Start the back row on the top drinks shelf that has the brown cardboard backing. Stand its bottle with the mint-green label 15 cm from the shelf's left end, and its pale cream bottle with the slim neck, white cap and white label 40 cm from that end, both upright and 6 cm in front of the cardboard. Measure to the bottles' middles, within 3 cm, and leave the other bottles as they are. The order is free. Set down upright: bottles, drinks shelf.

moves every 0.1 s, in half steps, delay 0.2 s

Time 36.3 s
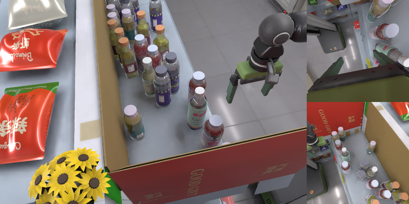C554 R564652360500600500402500481110e589585362

hold
R500500500497502500500
R501500502496504501493
R502500503490510500500
R502498506484518499494
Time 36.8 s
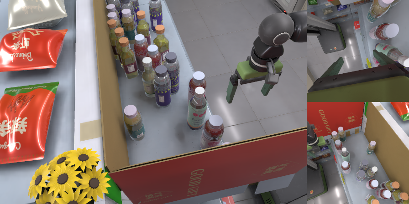C554 R564652360500600499402500482104e589585362

R500496507476526497500
R499492508469532498493
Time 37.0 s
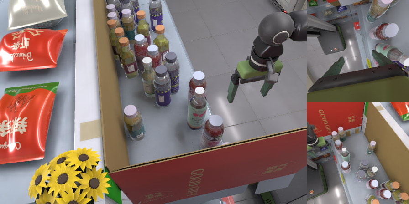C554 R564652360500600498401500483103e589585363

R496488508466536500500
R491484509464538501493
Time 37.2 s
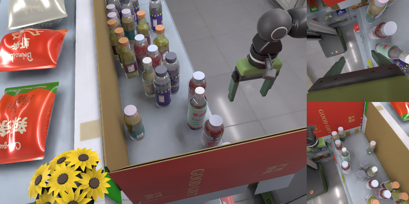C554 R564652361501600493401500489097e589585366

R483480507465540503500
R475476506463540504493
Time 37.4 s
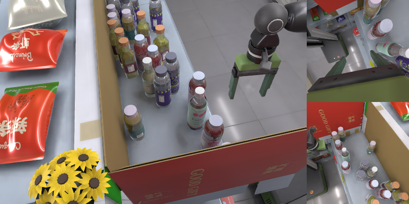C554 R564651362499598482400500501084e589585374

R463472504465540505500
R455468502464540508496
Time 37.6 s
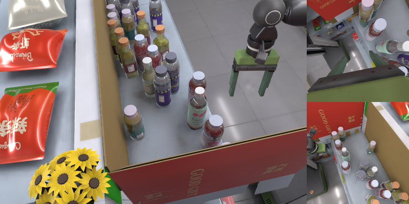C554 R562650362496596473401500512077e590585379

R445464502464538511500
R435460502465538513500
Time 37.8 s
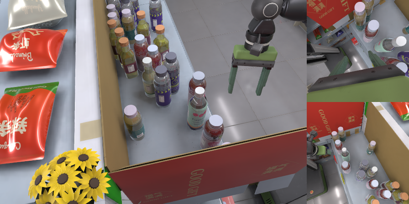C554 R560648362492593464403500522072e590585384

R425456502466538514500
R415452501467540516500
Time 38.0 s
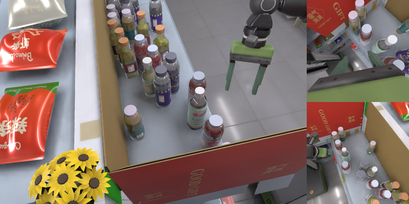C554 R556645362485589457405500532072e590585388

R407448500468540518500
R400446497468540520500
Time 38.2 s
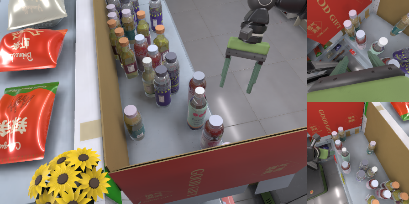C554 R550642362478584451409500542072e589585391

R398444498471538521500
R404448499472536520500
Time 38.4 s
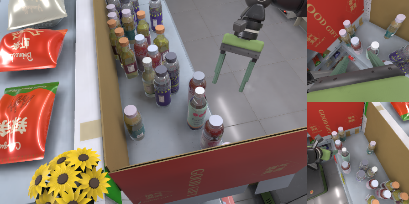C554 R543638362468579447414500551072e588585393

R420454501478528518500
R440464501485522513500
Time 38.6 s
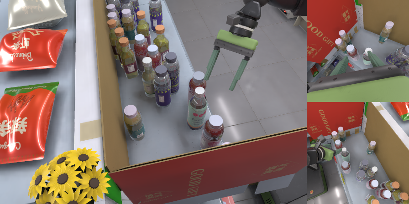C554 R535634362459573445420500560072e586586394

R461476501491514509500
hold
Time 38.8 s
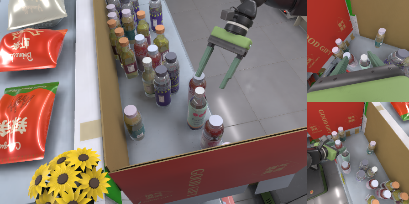C554 R528631362452567444424500566072e585586394

R493492500
hold
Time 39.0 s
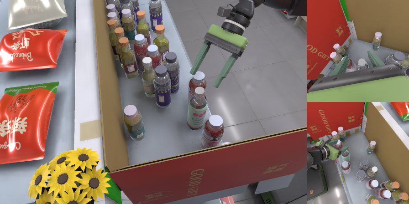C554 R525629362448565444427500568072e585586394

hold
hold
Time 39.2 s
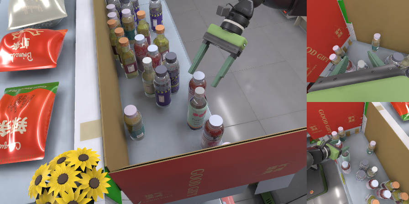C554 R525629362447565445428500569072e585585394

hold
R500504500e500506500
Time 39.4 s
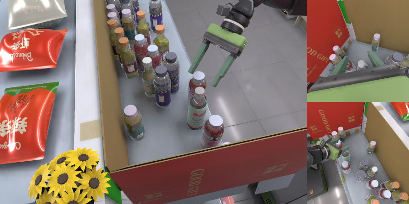C554 R525628362447565445428500569072e585585394

R500516500e500520500
R500536500e500534500
R500556500e499550498
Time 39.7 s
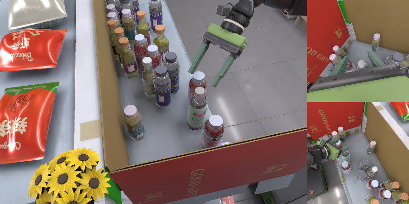C554 R525629362447565445428500569072e585585394

R500570500e495560496
R500574500498500501500e495562496
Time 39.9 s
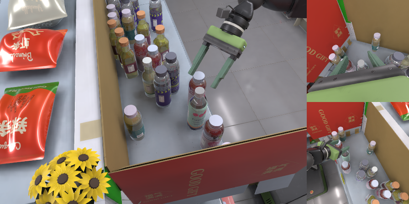C554 R525633362447565445428500569072e585589394

R500572500e496564498
R498570501e499564498
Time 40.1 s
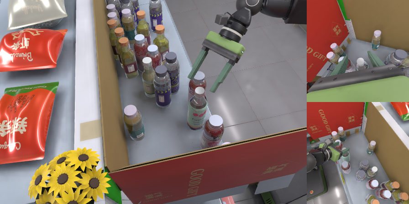C554 R525638362448565445428500569072e585594393

R498564501e501564502
R500552500e503560505
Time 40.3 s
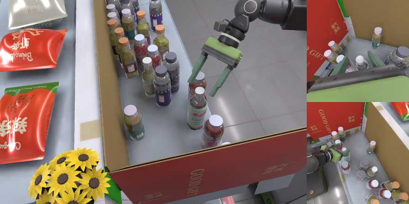C554 R525642362448566445428500569072e584597393

R501534502
hold
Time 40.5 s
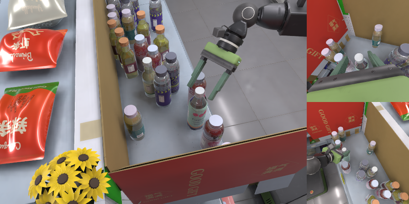C554 R525648362448565445428500569072e585604394

hold
hold
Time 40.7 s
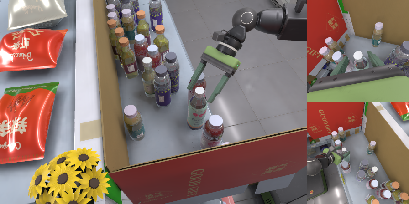C554 R525650362447564445428500569072e585606394

hold
R494500499500500500491
R489500495500500500481
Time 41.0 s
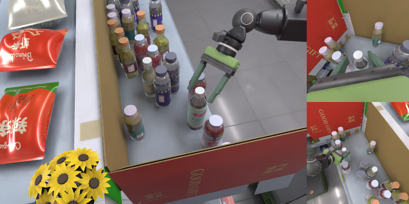C554 R525650362447564444428500569072e585607394

R485500493
R483500493
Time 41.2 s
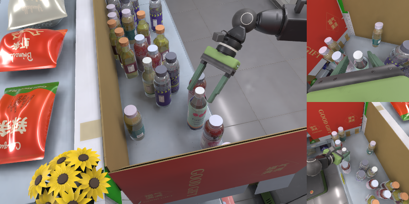C554 R524650362447564444428500569055e584607394

hold
hold
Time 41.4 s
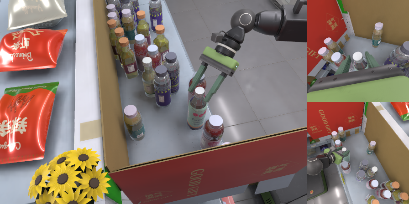C554 R523650361447564445428500569053e583607393

hold
R499500498500500500460
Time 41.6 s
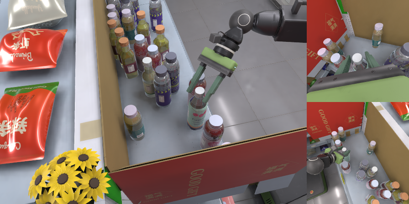C554 R522650361447564445428500569053e582607393

R500500500500500500460
R500500500500500500460
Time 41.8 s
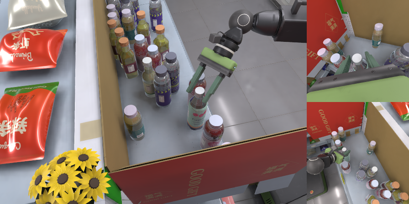C554 R522650361447564445428500569045e582607393

R500500500500500500469
hold
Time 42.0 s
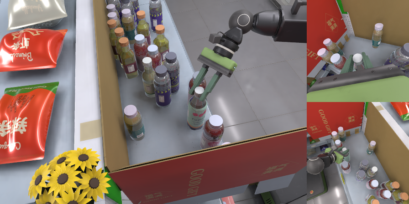C554 R522650361447564445428500569030e582607393

R498496501498500501500
R498490501496500505500
R498482501493500507500
R500474500491500509500
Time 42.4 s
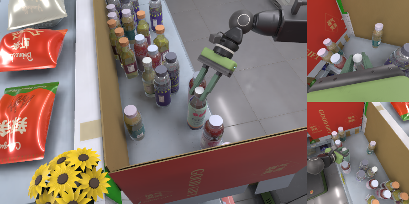C554 R522650361447564445428500569030e582607393

R502472499490500510500
R500472500490500510500
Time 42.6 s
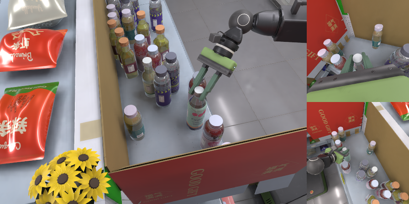C554 R522648361446562443428500569030e583607394

R500478500
hold
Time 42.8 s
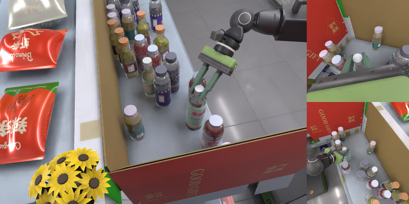C554 R522646361445559442428500569030e584607395

hold
hold
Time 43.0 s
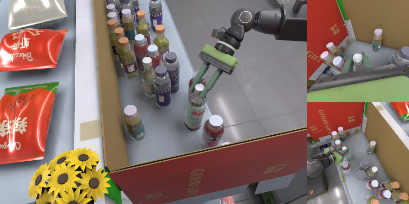C554 R522645361443557441428500569030e584607395

hold
R493498493500504500500
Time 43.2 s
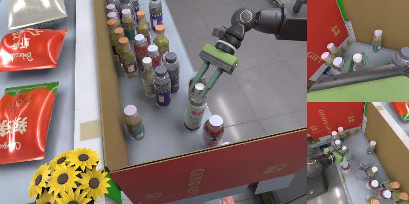C554 R522644360443557440428500569030e585607395

R481498484500506500500
R459498466500514500500
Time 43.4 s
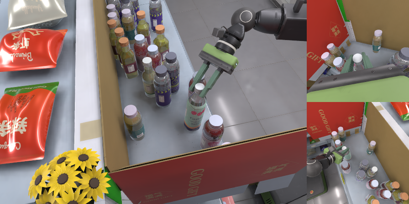C554 R522644360443557440428500569030e585607395

R436496447498520501500
R413496429498526501500
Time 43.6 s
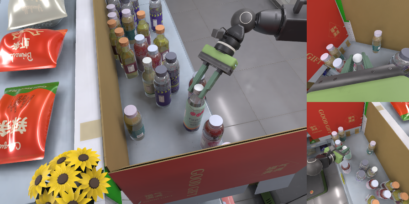C554 R519645359442557442430500571030e583607392

R398496418498532501500
R388496408498536501500
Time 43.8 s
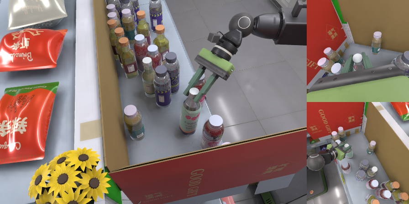C554 R513645354438557446434500575030e580607386

R386494404498538501500
R383494401500538503500
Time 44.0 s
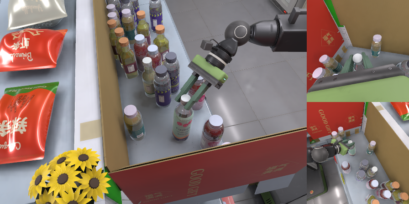C554 R505645347434557451441500581030e574607378

R385494403500536503500
R385500407502534499500
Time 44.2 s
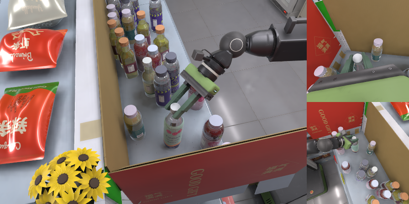C554 R498645341430557457447500585030e572607373

R393508414502528496500
R406514429504520492500
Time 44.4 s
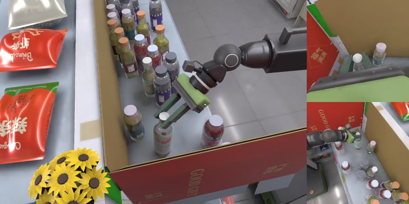C554 R489645334426557464456500590030e565607362

R423520447505512489500
R444520466504506488500
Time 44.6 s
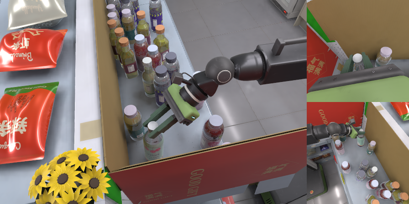C554 R479646326425559471464500593030e555607349

R462518481505502489500
R480512489
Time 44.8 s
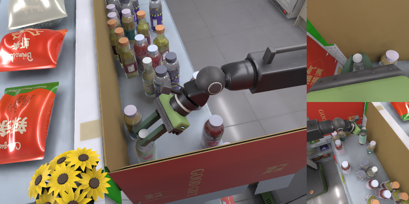C554 R474648323426562473466500594030e548607344

R492506496502500496500
hold
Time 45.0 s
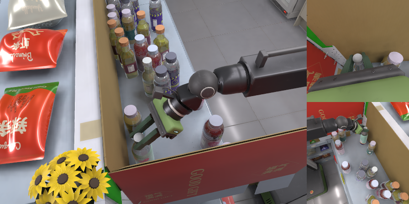C554 R471649322427564474466500594030e545607343

hold
hold
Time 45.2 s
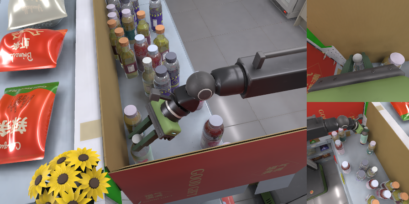C554 R471650321428564474466500594030e544607342

R500500500500500500528
hold
hold
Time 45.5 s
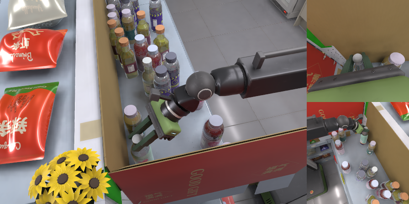C554 R471650321428564474466500594030e544607342

hold
hold
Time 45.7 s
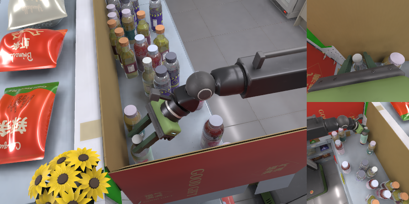C554 R471650321428564474466500594057e544606342

hold
R505498504
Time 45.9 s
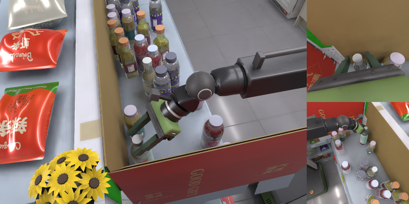C554 R471650321428564474466500594058e544607342

R513492508498500504500
R525482521497498510500
R542468542494498516500
